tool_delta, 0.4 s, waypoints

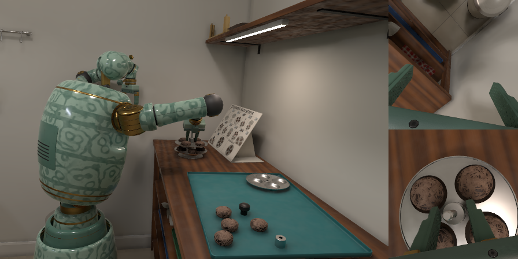R 7 351 1523, -10 87 48, 98 0 20, 37. L -363 209 1661, 0 100 0, -73 0 69, 110. Base. Camera 450, 1 19 98, 100 -6 0

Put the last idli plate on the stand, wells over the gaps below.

R490502458 L500500500 B500500500
